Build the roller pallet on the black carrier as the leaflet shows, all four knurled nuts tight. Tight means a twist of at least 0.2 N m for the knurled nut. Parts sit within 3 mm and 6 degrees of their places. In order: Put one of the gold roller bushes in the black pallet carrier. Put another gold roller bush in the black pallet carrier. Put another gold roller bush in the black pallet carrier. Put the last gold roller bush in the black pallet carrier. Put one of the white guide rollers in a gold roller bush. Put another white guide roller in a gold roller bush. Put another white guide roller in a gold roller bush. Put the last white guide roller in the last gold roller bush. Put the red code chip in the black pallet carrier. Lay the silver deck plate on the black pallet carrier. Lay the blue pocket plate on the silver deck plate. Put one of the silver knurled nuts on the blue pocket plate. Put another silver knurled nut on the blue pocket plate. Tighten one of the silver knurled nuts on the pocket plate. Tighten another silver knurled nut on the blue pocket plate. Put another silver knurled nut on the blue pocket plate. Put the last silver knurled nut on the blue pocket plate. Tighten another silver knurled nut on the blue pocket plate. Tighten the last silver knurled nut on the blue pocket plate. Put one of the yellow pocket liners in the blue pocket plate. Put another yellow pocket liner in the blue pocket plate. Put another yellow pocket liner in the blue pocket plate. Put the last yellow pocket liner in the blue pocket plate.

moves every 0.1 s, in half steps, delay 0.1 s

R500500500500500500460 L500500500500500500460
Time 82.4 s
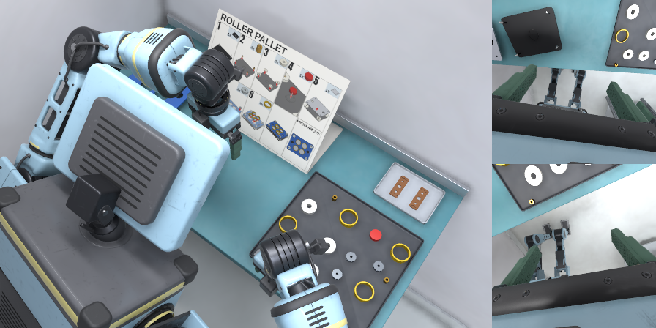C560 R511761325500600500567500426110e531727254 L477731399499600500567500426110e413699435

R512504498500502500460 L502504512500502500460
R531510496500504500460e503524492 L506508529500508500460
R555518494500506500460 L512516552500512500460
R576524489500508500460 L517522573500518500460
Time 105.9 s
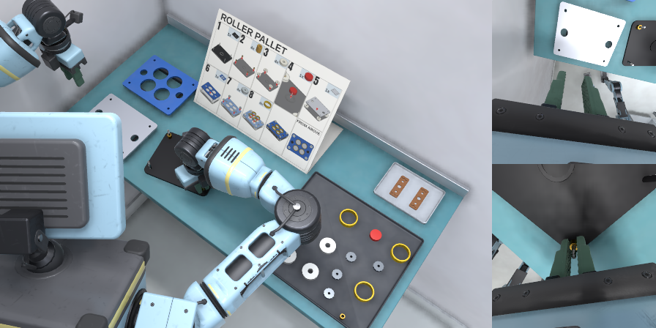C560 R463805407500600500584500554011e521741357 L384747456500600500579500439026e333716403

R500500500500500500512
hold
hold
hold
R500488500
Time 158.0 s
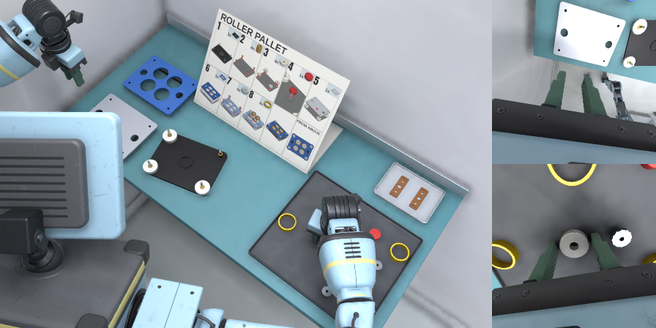C560 R545806365500600500588500452053e541747288 L384747456500600500579500439026e333716403

R502500500500500500460
R500500500500500500460
R498500500500500500490
R500488500500500500490
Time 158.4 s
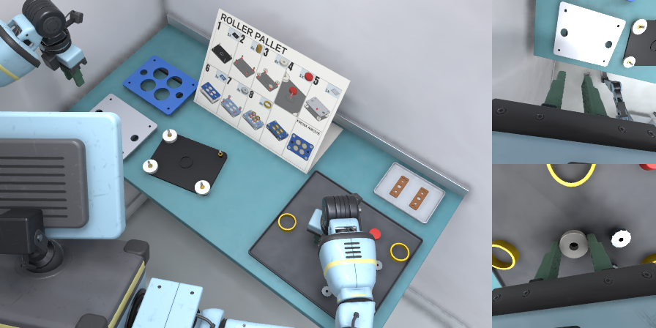C560 R545806365500600500588500452041e541747288 L384747456500600500579500439026e333716403

R500468500500500500490
R497440504
R491418507
R474418524498500500500
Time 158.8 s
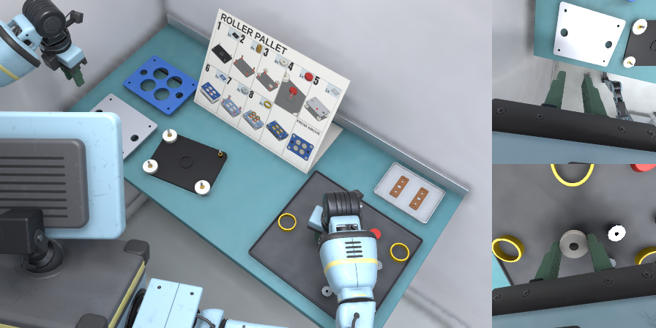C560 R545799365500600500588500452041e541746288 L384747456500600500579500439026e333716403

R451442547
R432468565
R425488572
R422496573
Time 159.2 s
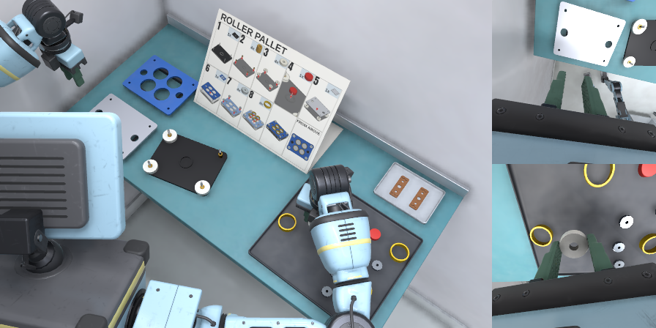C560 R536786374500600500588500452041e542748300 L384747456500600500579500439026e333716403

R422500573e491506588
R422500573e485504589
R420498573
R420500573
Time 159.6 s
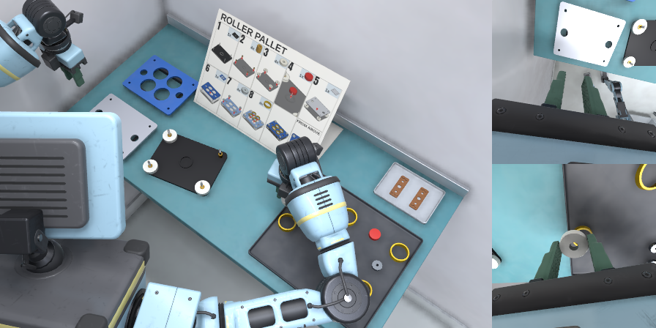C560 R519786390500600500587500451041e540750319 L384747456500600500579500439026e333716403

R422500573
R422500573
R422500573e455494586
R422500573e452478580
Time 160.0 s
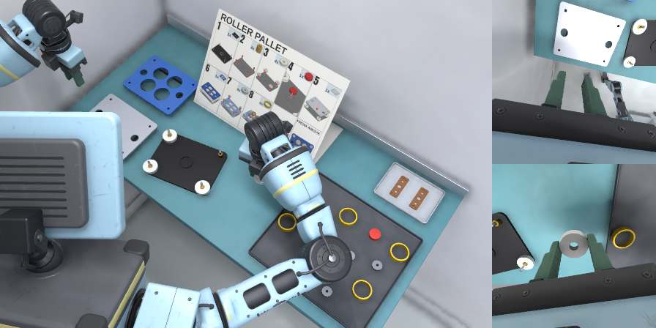C560 R502786406499600499587500452041e533752340 L384747456500600500579500439026e333716403

R420498573e446478577
R422498573502500498500
R427500570
R437500559
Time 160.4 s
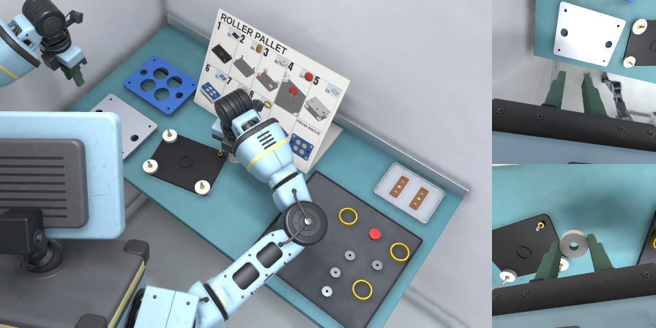C560 R486786423500600500587500451041e521749357 L384747456500600500579500439026e333716403

R453502544
R474502526
R490502511
hold
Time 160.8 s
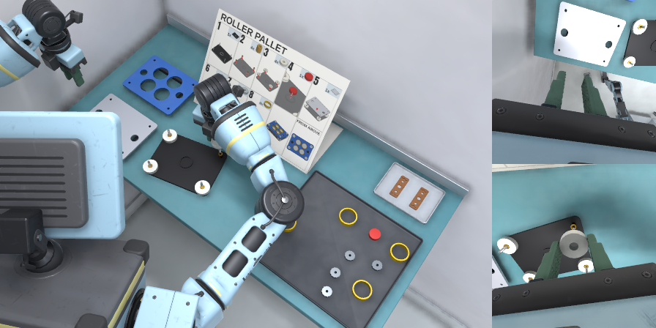C560 R475786433500600500587500451041e510748367 L384747456500600500579500439026e333716403

hold
hold
R500508498498500500500
R502516498
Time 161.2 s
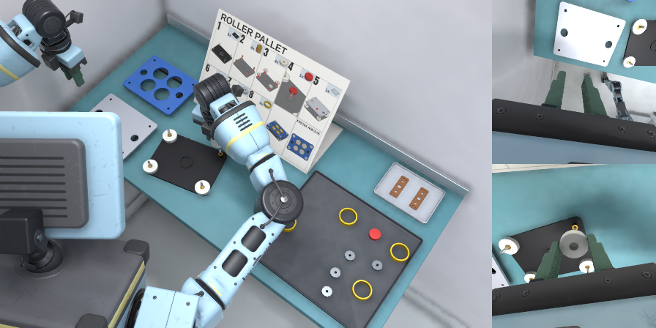C560 R475786433500600500587500451041e510748367 L384747456500600500579500439026e333716403

R502528500
R502536500
R500542500
R500542500
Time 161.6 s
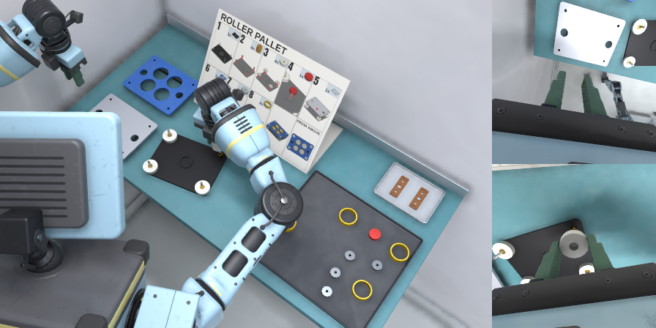C560 R475792433500600499587499451041e511751367 L384747456500600500579500439026e333716403

R500540500e502514498
R500538500e502510498
R500528500
R500522500
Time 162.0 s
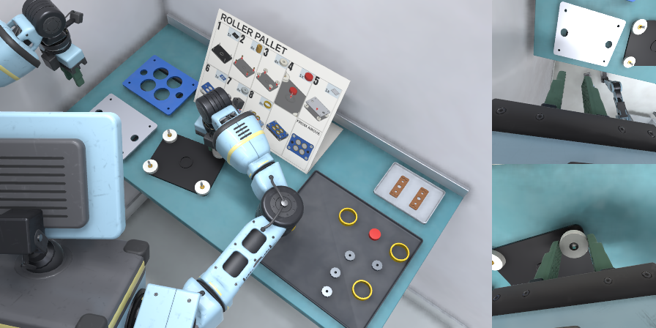C560 R475802433501600499587499452041e511755366 L384747456500600500579500439026e333716403

R500520500
R500518498
R500510500
R500504500
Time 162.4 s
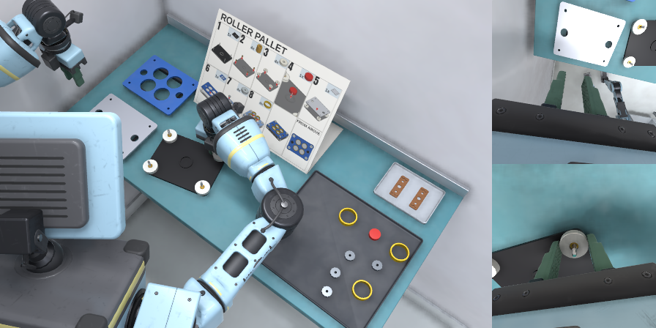C560 R475805433500600499587499452041e511757366 L384747456500600500579500439026e333716403

hold
hold
R500500500498500500510
R500500500498500500509
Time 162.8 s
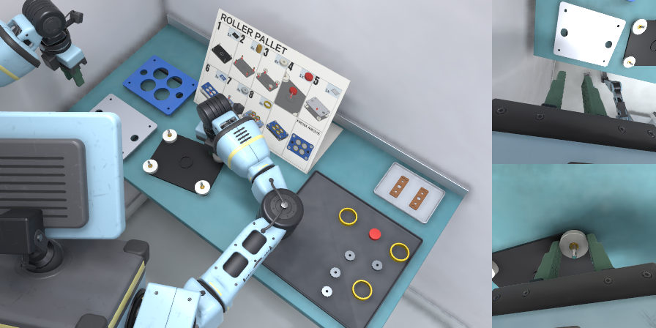C560 R475806433500600499587499452041e511757366 L384747456500600500579500439026e333716403

R500500500500500500500
hold
R502488500
R502466500
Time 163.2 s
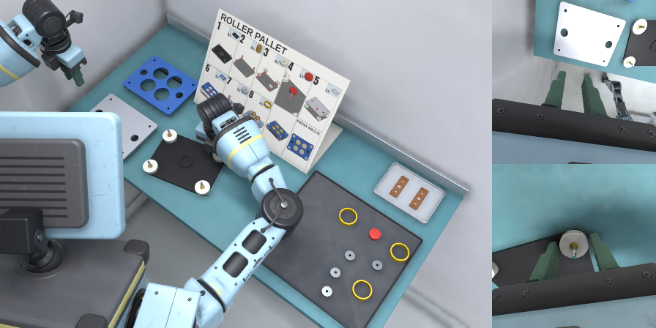C560 R475806433500600499587499452050e511757366 L384747456500600500579500439026e333716403

R507438497
R514418490
R538424475
R569456460e549476457
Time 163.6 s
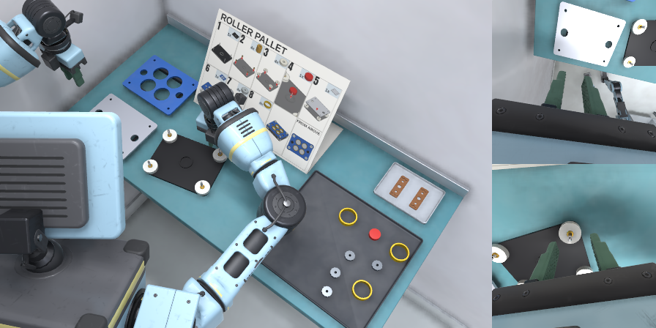C560 R479790430500600499587499451050e514750364 L384747456500600500579500439026e333716403

R590484449
R595496443
R595500443
R595502445
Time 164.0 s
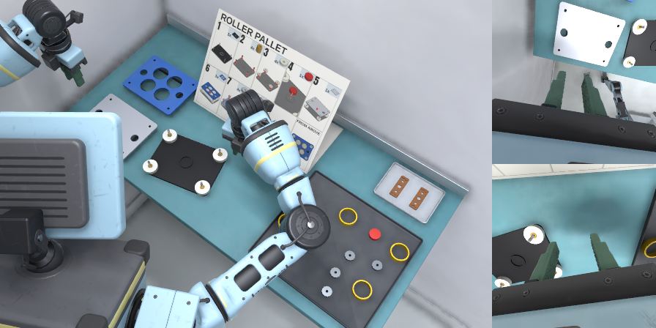C560 R497788420500600499587500451050e524749353 L385747456500600500579500439026e333716403

R595502445
R595502445500498500500e542494421
R597500446
R595500445500500500500
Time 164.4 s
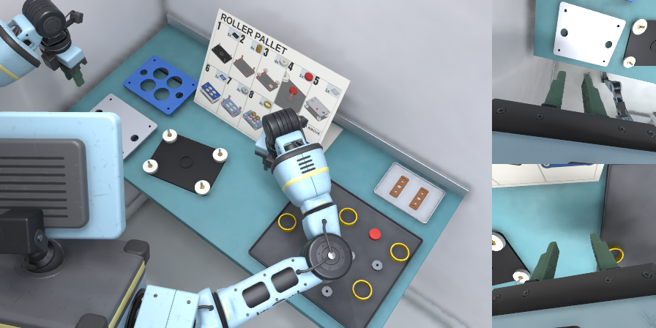C560 R517788408500600500588500452050e534750337 L384747456500600500579500439026e333716403

R595500445
R595500445
R597500446
R597502446500500500500
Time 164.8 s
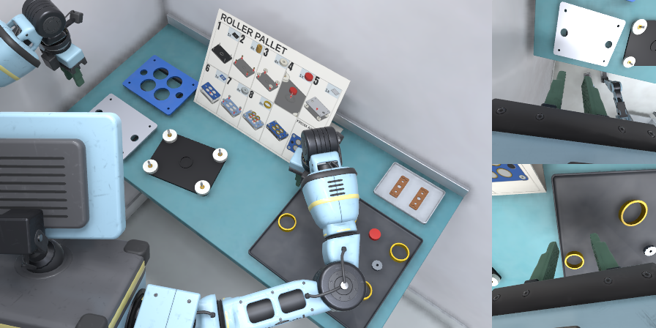C560 R540788394500600499588500452050e540749319 L384747456500600500579500439026e333716403

R595500445
R595500445
R597500446
R597502446
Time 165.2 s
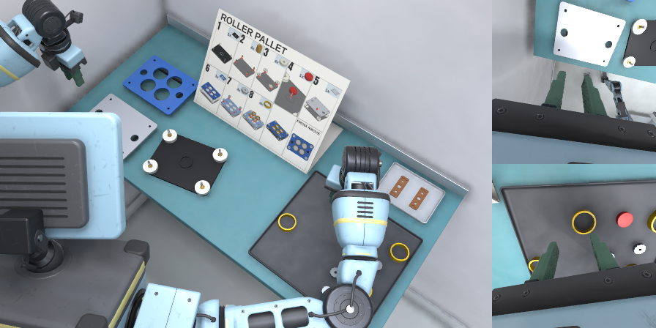C560 R561788381500600499588500452050e541749309 L384747456500600500579500439026e333716403

R588516450
R573540458
R549554471502500500500
R522552487
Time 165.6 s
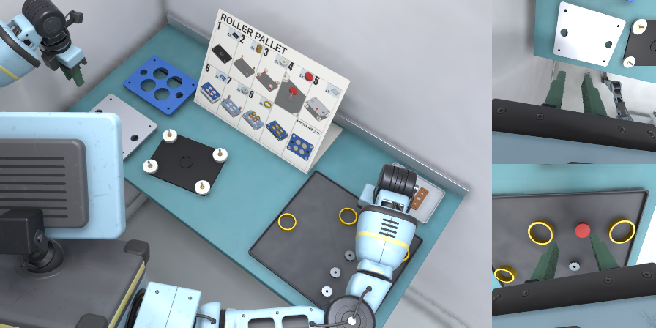C560 R576795372499600500588501452050e542749304 L384747456500600500579500439026e333716403

R507536497500500498500
R500516502
hold
R500500500
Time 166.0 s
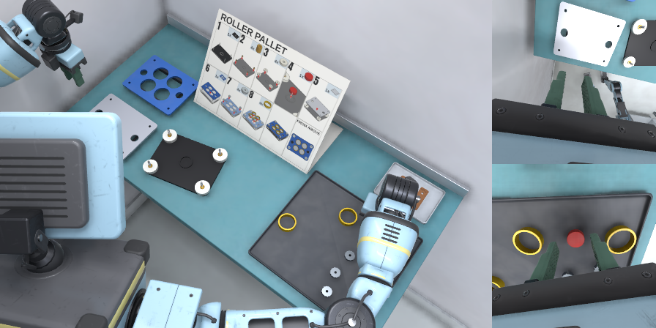C560 R577799371500600500588500452050e542750303 L384747456500600500579500439026e333716403

hold
R500508498500500500491
R501522496
R501528494
R501526496
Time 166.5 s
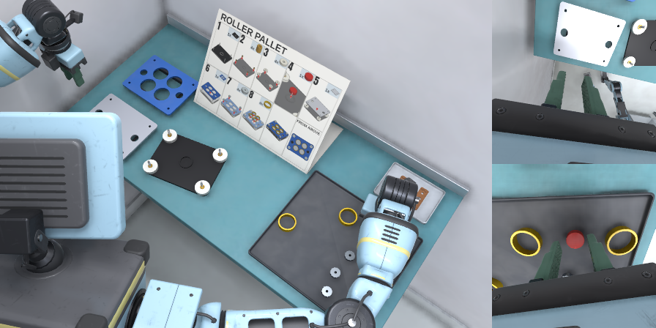C560 R577802371500600500588500452041e542750303 L384747456500600500579500439026e333716403

R498516498
hold
R500500500
hold
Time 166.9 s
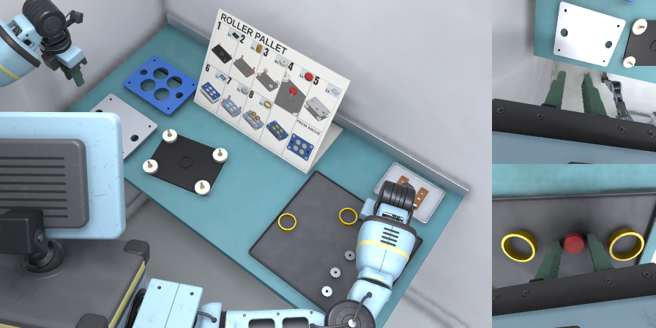C560 R577805370500600500588500452041e542751302 L384747456500600500579500439026e333716403

hold
R500500500500500500460
hold
hold
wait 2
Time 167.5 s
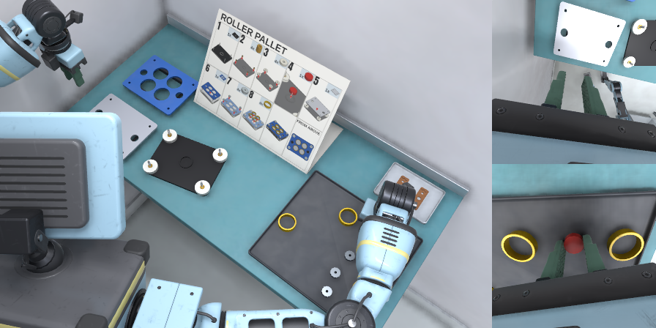C560 R577805370500600500588500452028e542751302 L384747456500600500579500439026e333716403

hold
R500488500
R500468500
R493444503e502486502
R483424508e501482506
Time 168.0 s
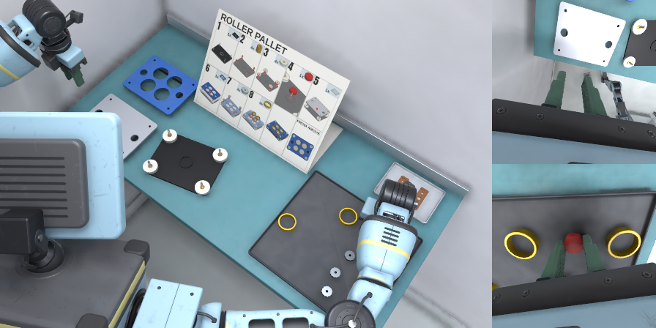C560 R577802370500600500588500452028e542750302 L385747456500600500579500439026e333716403

R459428516
R431454528
R411478539
R405492543
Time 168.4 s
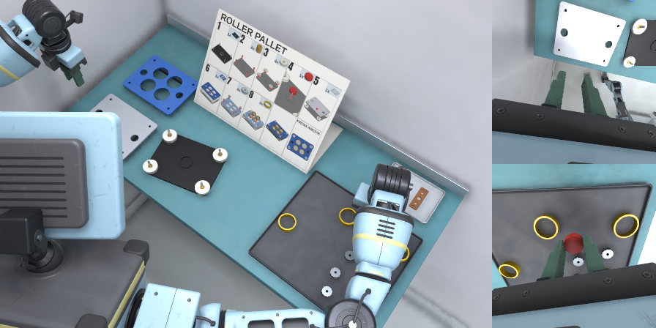C560 R569789374501600500588500452028e542748304 L384747456500600500579500439026e333716403

R403500540
R403500540
R403500542500500502500
R405500543e495496546
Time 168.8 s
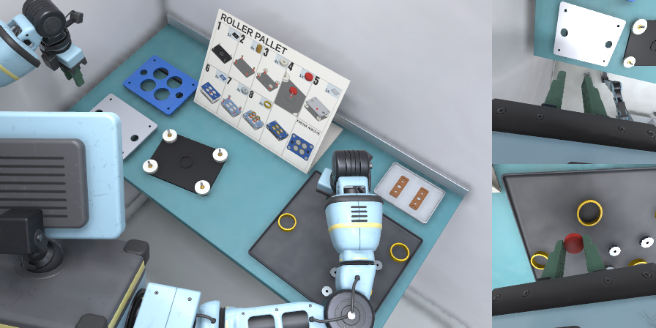C560 R548788384501600500588499452028e542749309 L384747456500600500579500439026e333716403

R405500541e493496547
R405498541
R405500541
R405500543
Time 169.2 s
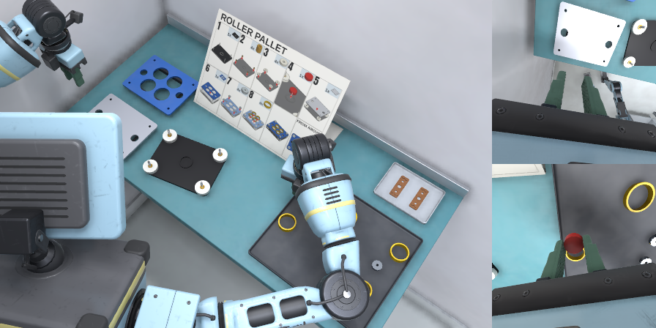C560 R527788393500600500588500452028e540749319 L384747456500600500579500439026e333717403

R405500543
R405500543
R405500543500500500500
R405500541
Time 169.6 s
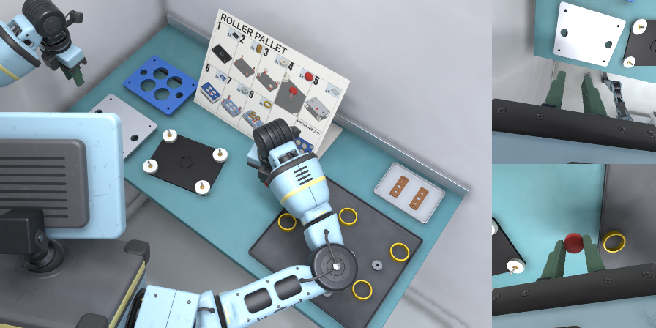C560 R504788404500600500588500452028e534750338 L384747456500600500579500439026e333717403

R405500541e459496571
R405500543e453494572
R403498542e447496573
R405502543e443498570
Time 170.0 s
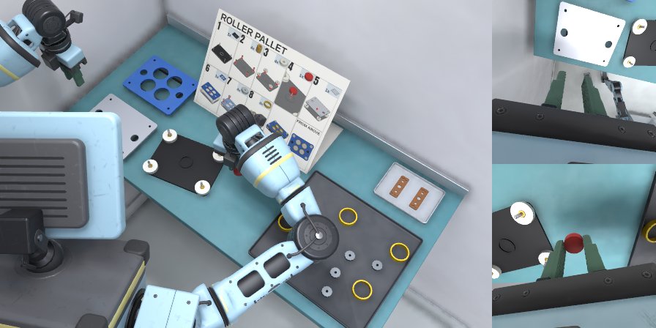C560 R484788414500600500588500452028e524750354 L384747456500600500579500439026e333716403

R405500543500500500500
R405498543
R407504541
R414514538
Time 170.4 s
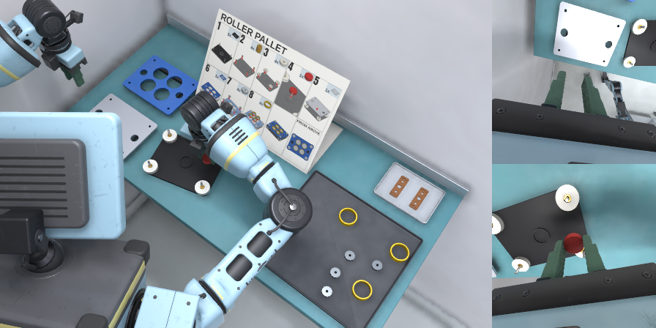C560 R466788422500600499588500452028e513749365 L384747456500600500579500439026e333716403

R433526529
R461534518
R485528508
R496514501
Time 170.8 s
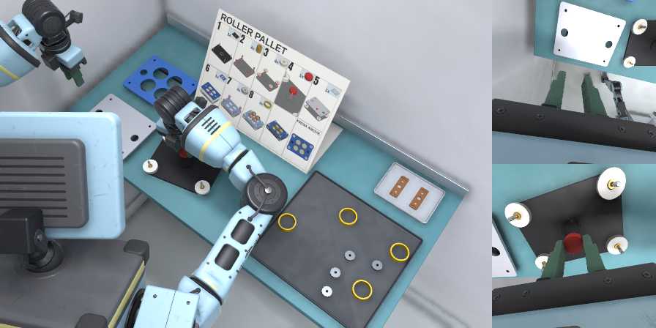C560 R451794429500600500588499452028e502752373 L384747456500600500579500439026e333716403

hold
hold
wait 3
R502498500
hold
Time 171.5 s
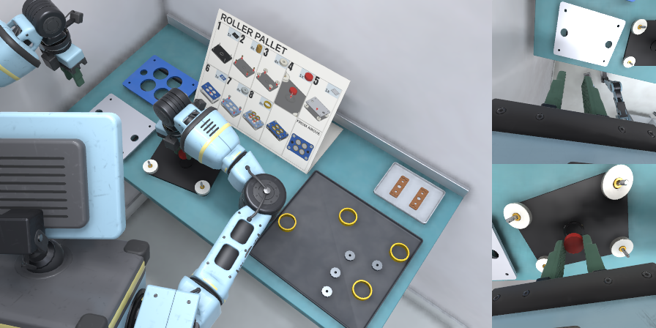C560 R451795429500600500588500452028e502752373 L384747456500600500579500439026e333716403

hold
hold
R500516500e500500500
R498532500
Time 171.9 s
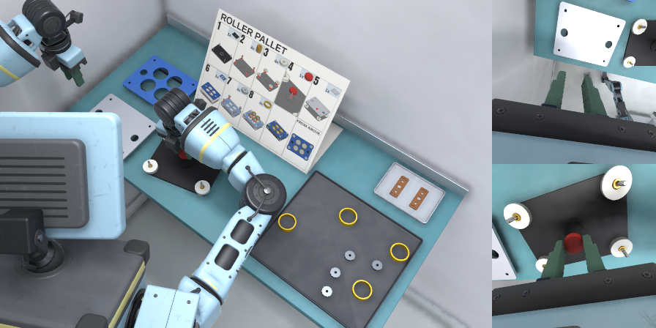C560 R451795429500600500588500452028e502752373 L384747456500600500579500439026e333716403

R500540500498500500500
R500538500
R500530500
R500522500
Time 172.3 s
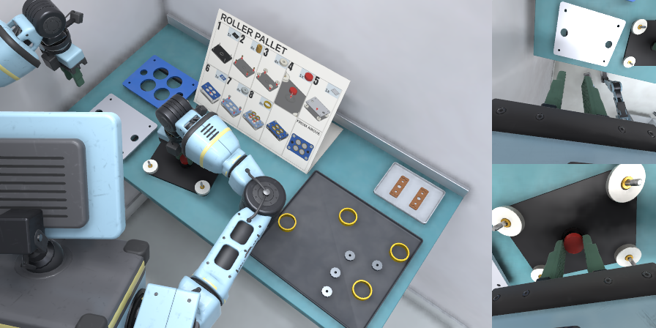C560 R451803429500600499588499452028e502755373 L384747456500600500579500439026e333716403

R500512500
hold
hold
R500500500500500500511
hold
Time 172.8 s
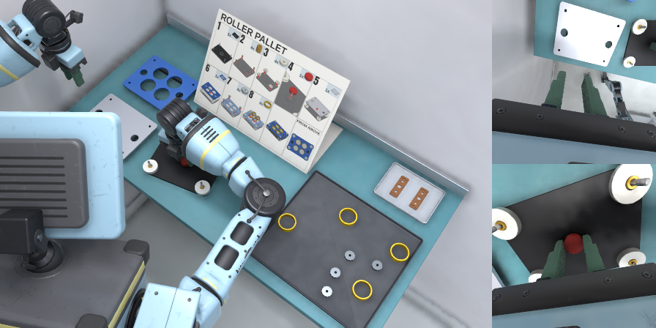C560 R451805429500600499588499452028e502757373 L384747456500600500579500439026e333716403

hold
hold
R500496500 L500502502
R500482500 L497516506
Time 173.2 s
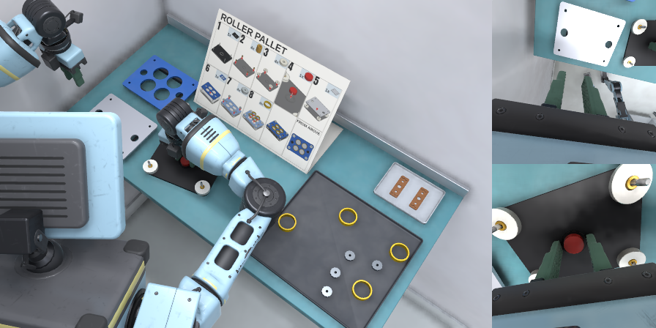C560 R451805429500600499588499452039e502757373 L384747456500600500579500439026e333716403

R498462500 L496534514
R492440503500502500500 L491554523
R481428507500504500500 L488568529
R455440518500508500500e458462524 L487578532
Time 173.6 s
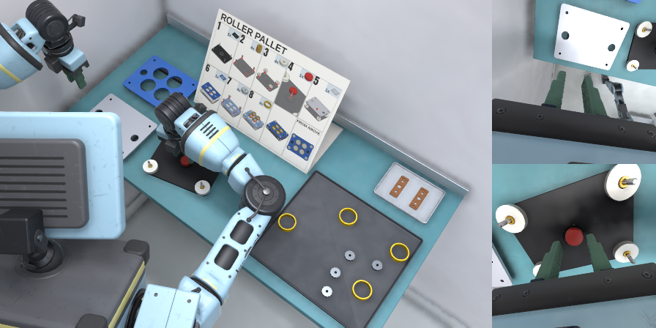C560 R450795429500600499587500451039e500752374 L383756459500600500579500439026e332722405

R431460528500510500500e435468533 L487582534
R416480534500510500500e418478536 L487584536
R412494537502510500500 L487584534
R412504535502508500500 L489586531
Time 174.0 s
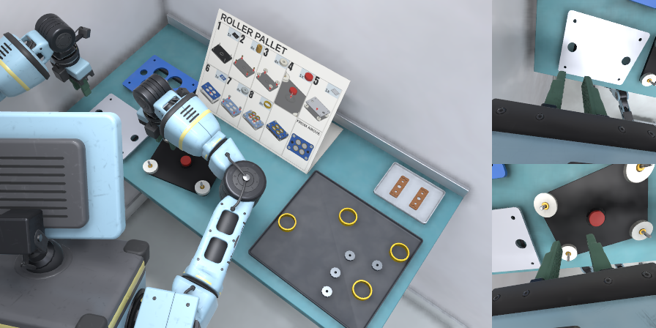C560 R437788435500600499584500446039e488747380 L381771466500600500579500439026e332729407

R414510534502508500500 L490584527e509538509
R427528530502508500500 L491582521e505532505
R446546524502508500500 L494574513e501532504
R470550514500506500500 L499558506e499530504
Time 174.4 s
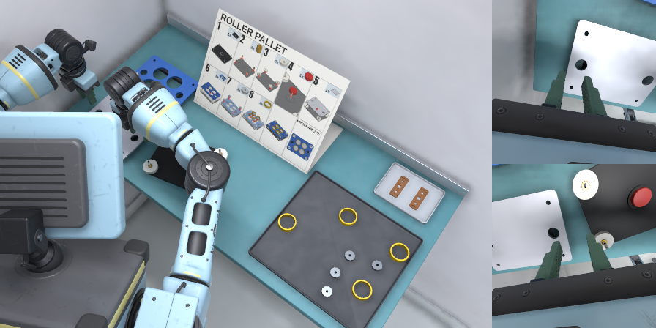C560 R418792442500600500580500440039e466748385 L378791472500600500579500439026e334739409

R489540504500504500500 L500540502
R498520502 L500518500
hold
hold
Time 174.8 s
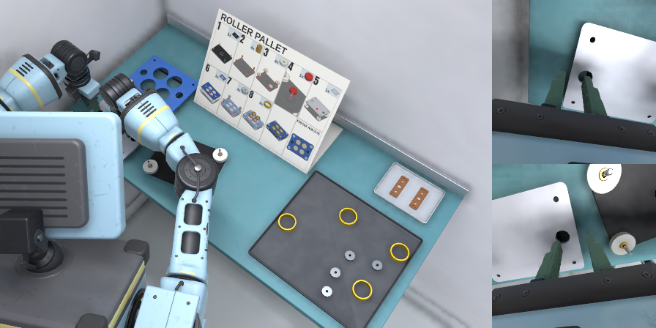C560 R415799444500600499578500438039e464750385 L378799472500600500579500439026e334743409

R500484500 L500484502
R502468500 L502468502
R500452498 L502450500
R500456498 L502452498500502500500
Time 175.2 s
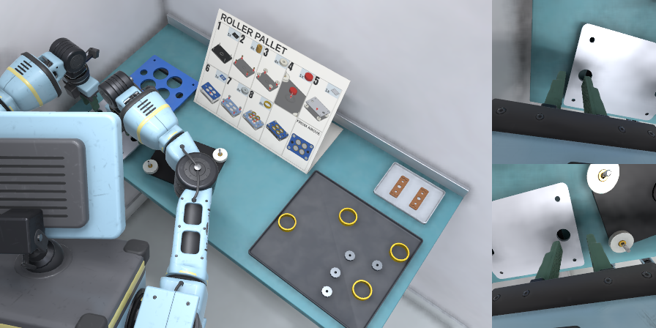C560 R415795444500600500578500438039e464749385 L378795473500600500579500439026e334741409

R500494500 L502492500
R500538500 L500540500
R502550502500500500500 L500554502
R500536502 L500536502
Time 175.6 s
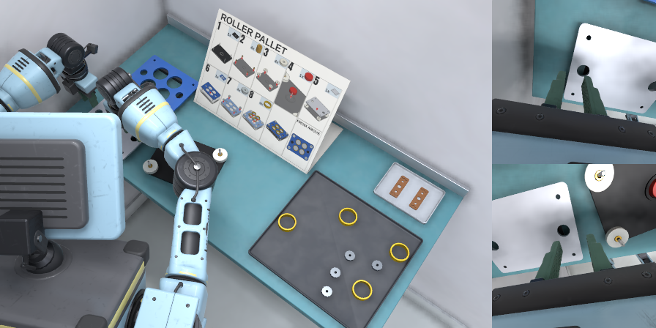C560 R415794443500600500579500438039e464748385 L379794472500600500578500438026e334741409

R500518498 L500516500
hold
hold
hold
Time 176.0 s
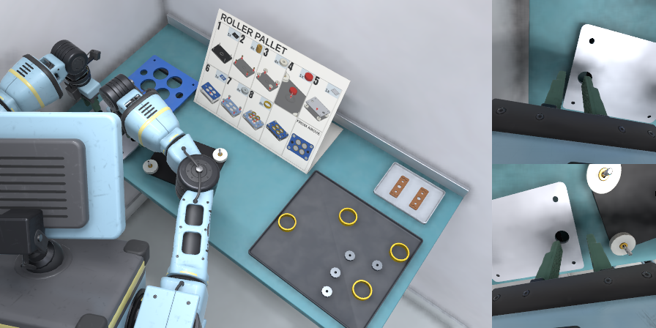C560 R416799443500600500579500438039e465751385 L379798473500600500578500438026e334743409

R500484502 L500486500
R500468500e500474500 L500468498
R498452500 L500452498
R500454498 L500454500
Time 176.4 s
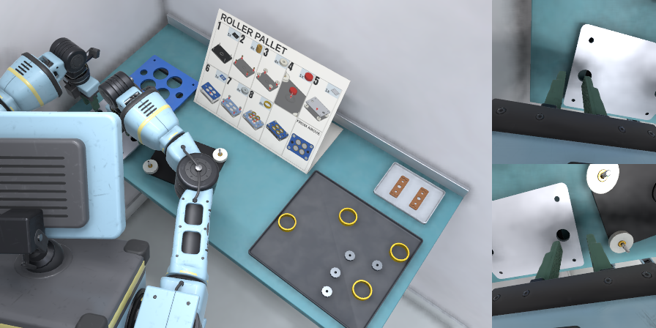C560 R415795444500600500579500438039e464749385 L379795473500600500578500438026e334742409

R500494500 L500494500e504490501
R500540500 L502538500
R500550502 L500550502
R500536502 L500536500
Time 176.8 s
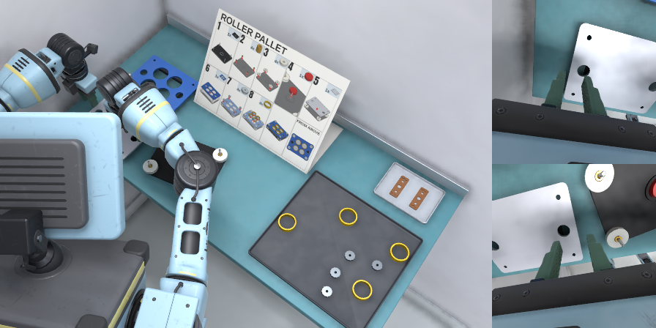C560 R415794443500600500579500438039e464748385 L379794472500600500578500438026e334740409

R500516500 L500516500
R500506498
L500500500
hold
